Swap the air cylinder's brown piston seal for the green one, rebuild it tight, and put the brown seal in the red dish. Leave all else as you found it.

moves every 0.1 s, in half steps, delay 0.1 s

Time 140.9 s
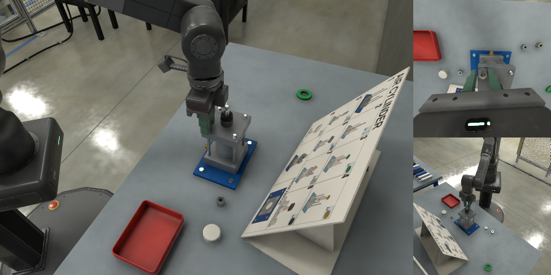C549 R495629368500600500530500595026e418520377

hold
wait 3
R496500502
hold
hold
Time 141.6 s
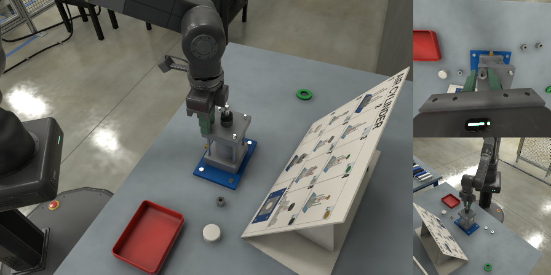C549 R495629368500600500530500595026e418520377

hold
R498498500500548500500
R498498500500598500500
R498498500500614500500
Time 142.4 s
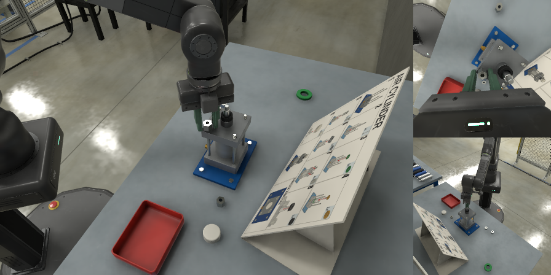C549 R495629368500600500599500514026e418520377

R498500500500614500500
R498498500500614500500
R498498502500614500500
R498498500500614500500
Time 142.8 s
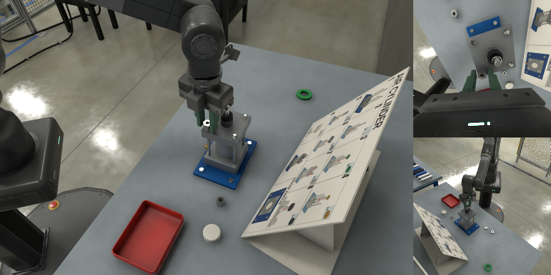C549 R495629368500600500574500433026e418520377

R498498500500614500500
R498498500500614500500
R498498500500612500500
R498500500500612500500
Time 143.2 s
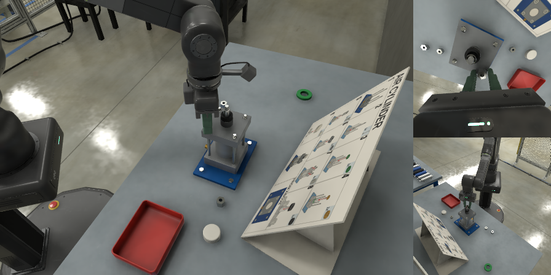C549 R495629368500600500496500400026e418520377

R498500500500614500500
R498498500500614500500
R498498500500614500500
R498498500500614498500
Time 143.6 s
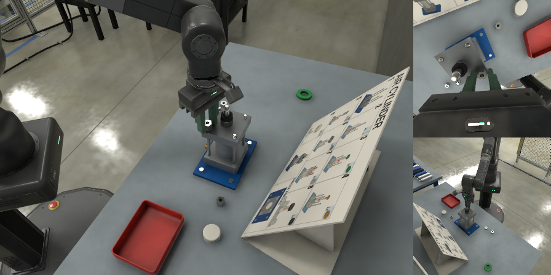C549 R495629368500600500421500438026e418520377

R498498500500614498500
R498498500500614500500
R498500500500614500500
R498500500500614500500
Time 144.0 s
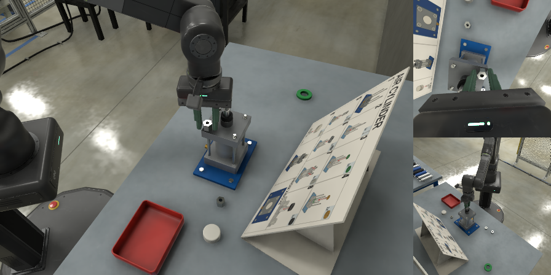C549 R495629368500600500402500521026e418520377

R498498500500606500474
R498498500500566500500
hold
hold
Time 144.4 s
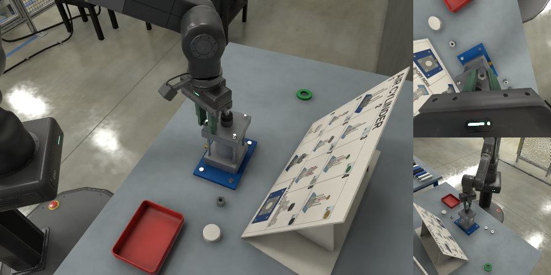C549 R495629368500600500433500574018e418520377

R498498500500500500500
hold
R498498500500492500500
R498498500500452500500
R498498500500408500500
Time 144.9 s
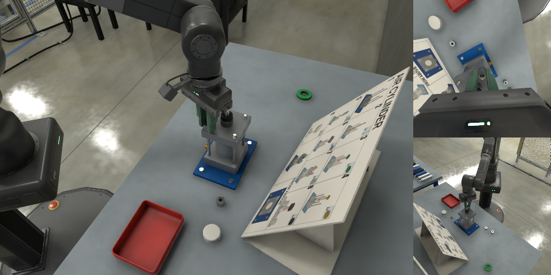C549 R495629368500600500427500569018e418520377

R498498500500390500500
R498498500500386500500
R498498500500386500500
R498498500500386500500
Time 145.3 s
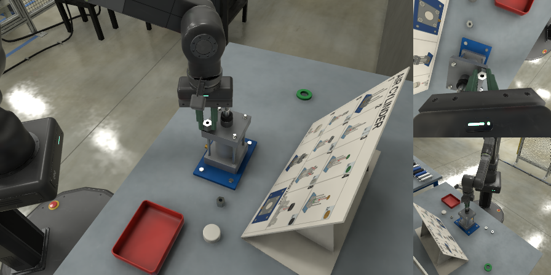C549 R495629368500600500400500492018e418520377

R498498500500386500500
R498498500500386500500
R496498500500386500500
R496498500500386500500
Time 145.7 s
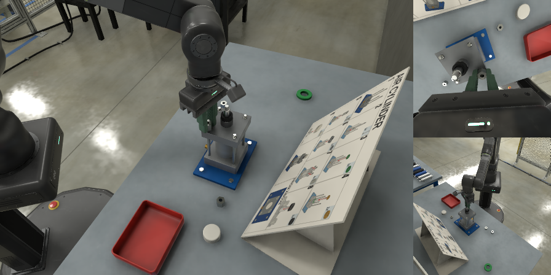C549 R495629368500600500442500419018e418520377

R496498500500386500500
R496498500500386500500
R496498500500386500500
R496498500500386500500
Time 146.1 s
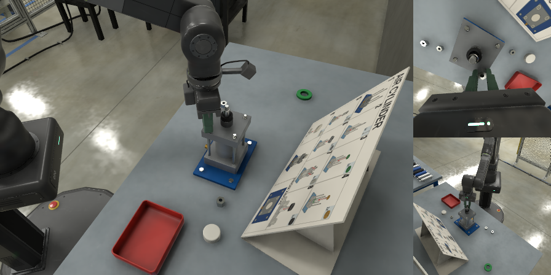C549 R495629368500600500525500403018e417520377

R496498500500386500500
R496498500500386500500
R496498500500386500500
R498498500500386500500
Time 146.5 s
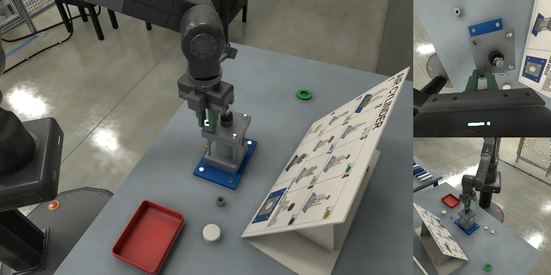C549 R495629368500600500590500457018e417520377

R498498500500386500500
R498498500500386500500
R498498500500386500500
R498498500500386500500
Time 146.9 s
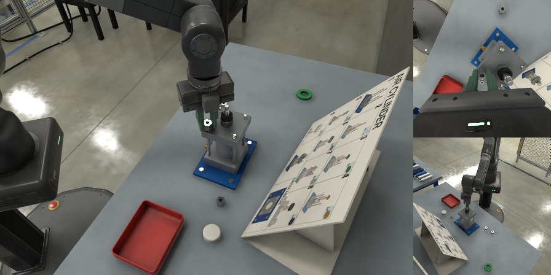C549 R495629368500600500591500541018e418520377

R498498500500386500500
R498498500500394500515
R498498500500434500508
hold
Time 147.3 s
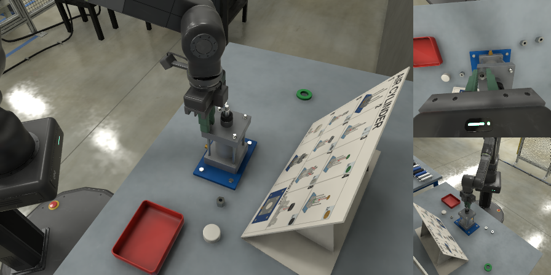C549 R495629368500600500534500594018e418520377

hold
hold
hold
R498498500500508500500
R498498500500548500500
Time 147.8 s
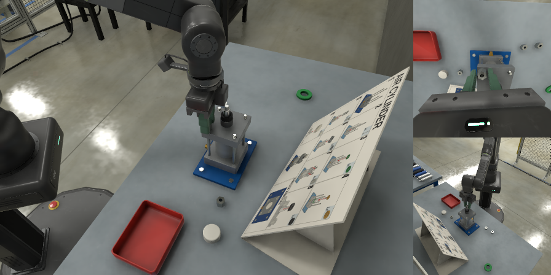C549 R495629368500600500530500595026e418520377

R498500500500592498500
R498500500500610498500
R496498500500612500500
R498498500500614502500
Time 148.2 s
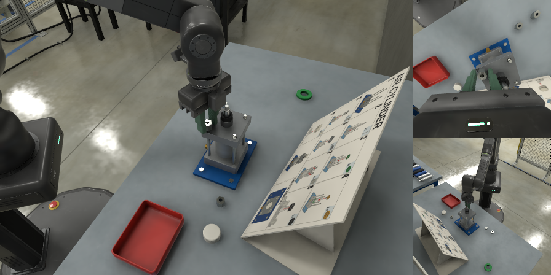C549 R495629368500600500578500563026e417520377

R498498500500614500500
R498498500500614500500
R498498500500614500500
R498498500500614500500
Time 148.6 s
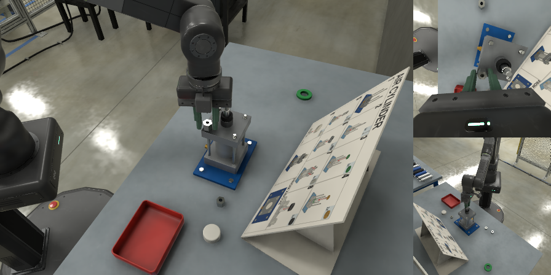C549 R495629368500600500598500481026e417520377

R498500500500614500500
R498498500500614500500
R498498500500614500500
R498498500500614500500
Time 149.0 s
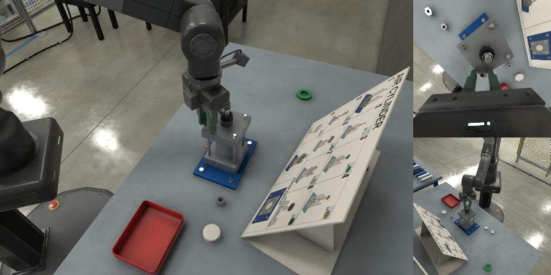C549 R495629368500600500549500413026e417520377

R498500500500614500500
R498500500500614500500
R498498500500614500500
R498498500500614500500
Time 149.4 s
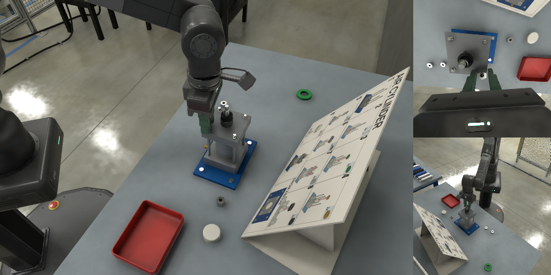C549 R495629368500600500464500407026e418520377

R498498500500614500500
R498498500500614500500
R498498500500614498500
R498500500500614498500
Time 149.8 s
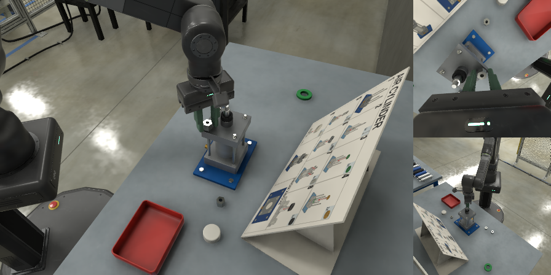C549 R495629368499600500405499467026e418520377

R498498502500614500500
R498498500500614500500
R498498500500606500474
R498498500500564500500
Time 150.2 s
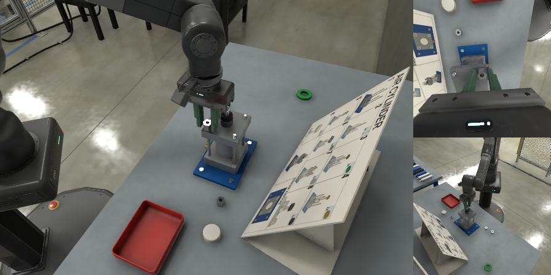C549 R495629368500600500414500552026e418520378

R498500500500522498500
hold
R498498500500500500500
hold
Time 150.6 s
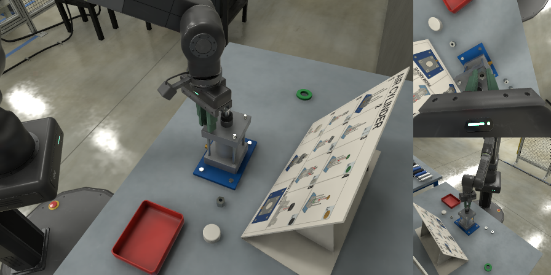C549 R495629368500600500433500574018e417520377

hold
hold
R498498500500450500500
R498498500500402500500
R498498500500388500500
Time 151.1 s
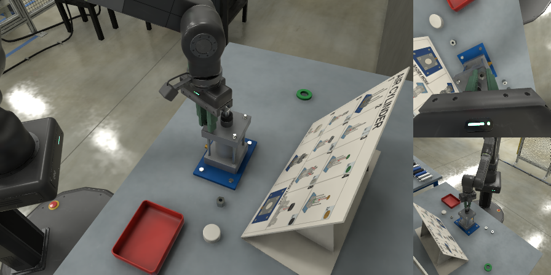C549 R495629368500600500422500563018e417520377

R498498500500388500500
R498498500500386500500
R498498500500386500500
R498498500500386500500
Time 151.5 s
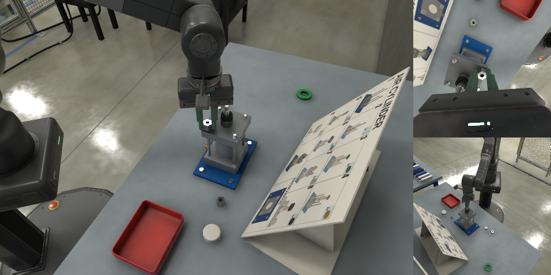C549 R495628368500600500402500482018e417520377

R498498500500386500500
R498498500500386500500
R498498500500386500500
R498498500500386500500
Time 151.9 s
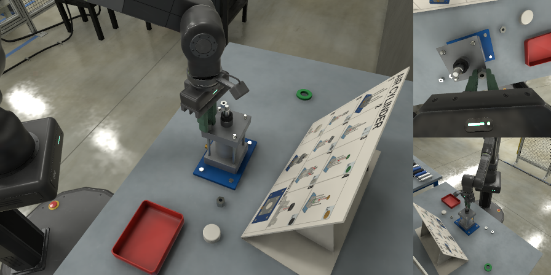C549 R495628368500600500451500413018e417520377

R498498500500386500500
R498498500500386500500
R498498500500386500500
R498498500500386500500
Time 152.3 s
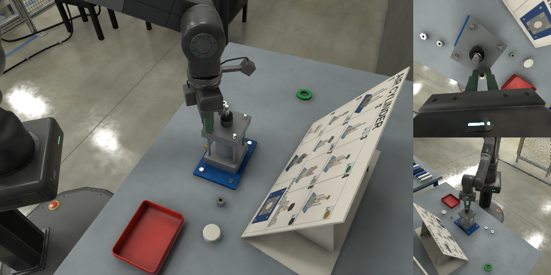C549 R495628368500600500535500406018e417520377

R498498500500386500500
R498498500500386500500
R498498500500386500500
R498498500500386500500
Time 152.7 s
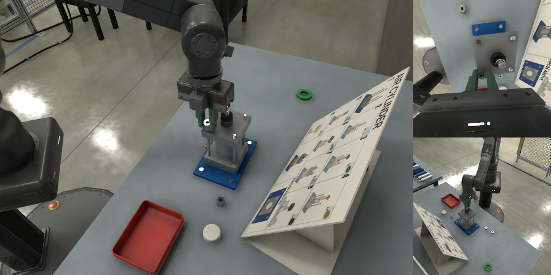C549 R495628368500600500594500467018e417520377

R498498500500386500500
R498498500500386500500
R498498500500386500500
R498498500500386500500
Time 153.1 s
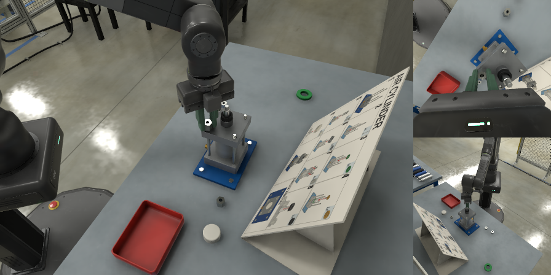C549 R495628368500600500586500551018e417520377

R498498500500394500515
R498498500500434500508
hold
hold
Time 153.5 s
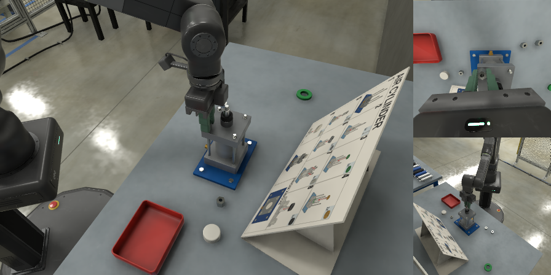C549 R495628368500600500532500595028e417520377

R498500500500500500500
hold
R498498500500508500500
R496498500500548500500
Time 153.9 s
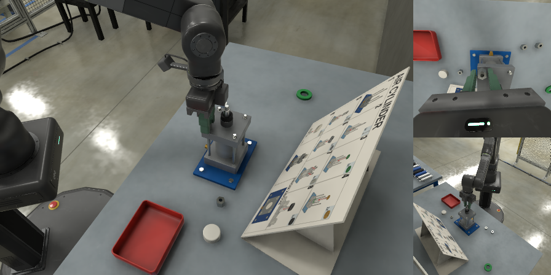C549 R495628368500600500530500595026e418520377

R498498500500592500500
R498498500500610500500
R498500500500614500500
R498500500500614498500
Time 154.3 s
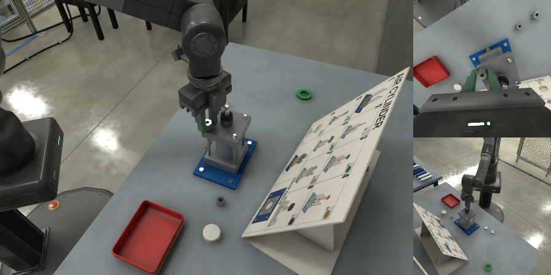C549 R495628368500600500577500563026e418520377

R498498500500614500500
R498498500500614500500
R498498500500614500500
R498498502500614500500
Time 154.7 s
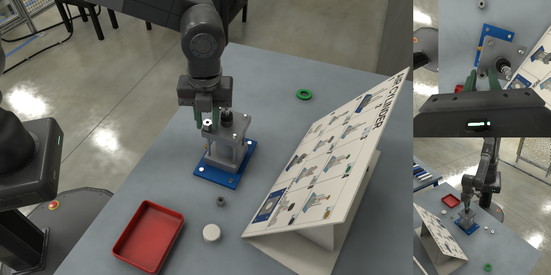C549 R495628368500600500598500481026e417520377

R498498500500614500500
R498500500500614500500
R498498500500614500500
R498498500500614500500
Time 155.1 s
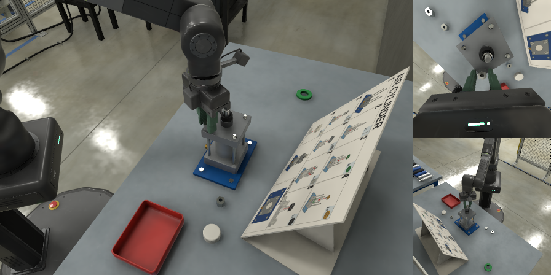C549 R495628368500600500549500413026e417520377

R498498500500614500500
R498500500500614500500
R498498500500614500500
R498498500500614500500
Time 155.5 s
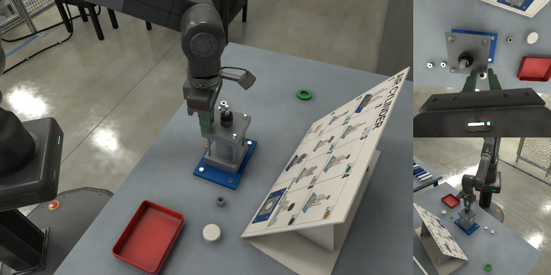C549 R495628368500600500464500407026e417520378

R498498500500614500500
R498500500500614500500
R498500500500614498500
R498498500500612498500
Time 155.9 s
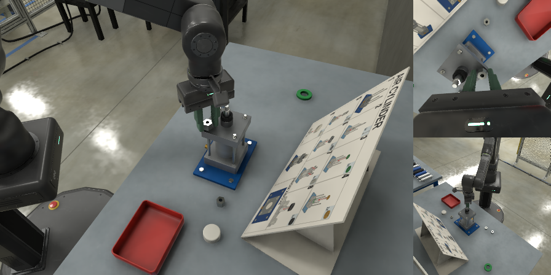C549 R495628368499600500405499468026e418520378

R496498500500612500500
R498498500500614500500
R498498500500606500474
R498498500500566498500
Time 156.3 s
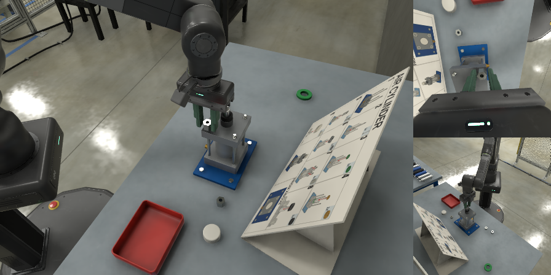C549 R495628368500600500414500551026e418520377

R498498500500524498500
hold
R498498500500492500500
R498498500500452500500
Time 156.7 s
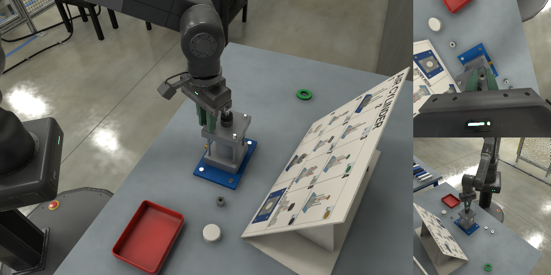C549 R495628368500600500433500574018e417520377

R498498500500412500500
R498498500500394500500
R498498500500390500500
R498498500500392500500
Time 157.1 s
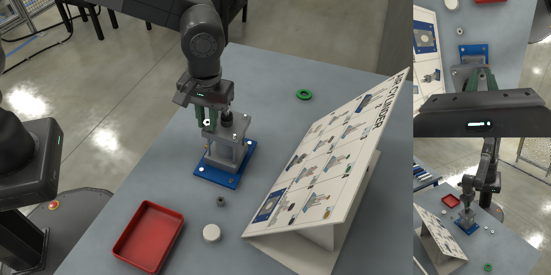C549 R495628368500600500404500527018e417520377

R498498500500392500500
R498498500500390500500
R498498500500390500500
R496498500500392500500
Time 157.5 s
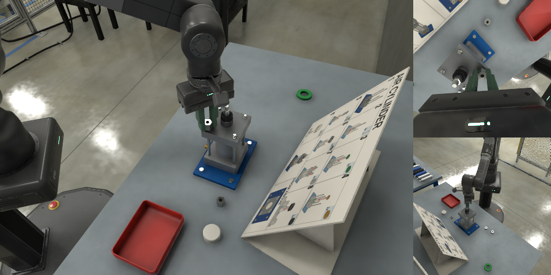C549 R495628368500600500415500447018e417520377

R496498500500392500500
R496498500500390500500
R496498500500390500500
R496498500500392500500
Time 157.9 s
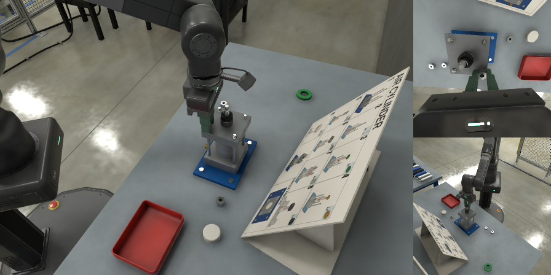C549 R495628368500600500482500402018e417520377

R496498500500392500500
R496498500500390500500
R496498500500390500500
R496498500500392500500
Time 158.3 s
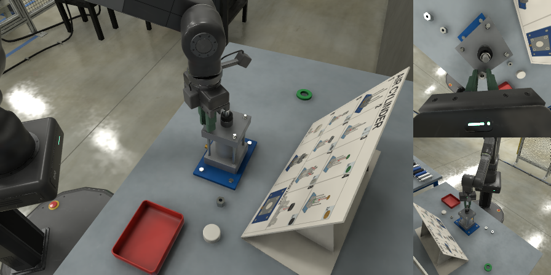C549 R495628368500600500561500421018e417520377

R496498500500392500500
R498498500500390500500
R498498500500390500500
R498498500500392500500
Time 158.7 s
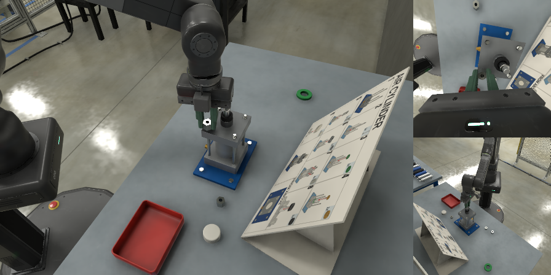C549 R495628368500600500600500492018e417520377

R498498500500400500500
R498496500500438498500
R498494500500478498500
R498494500
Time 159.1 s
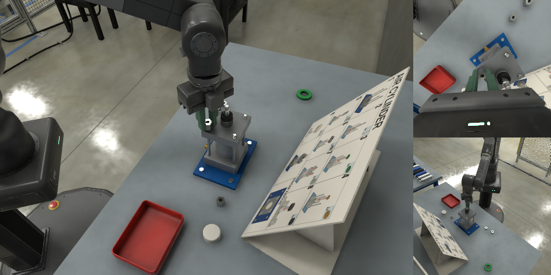C549 R495628368500600500583500556018e417520377

R498496500
hold
hold
R496480500500502500500
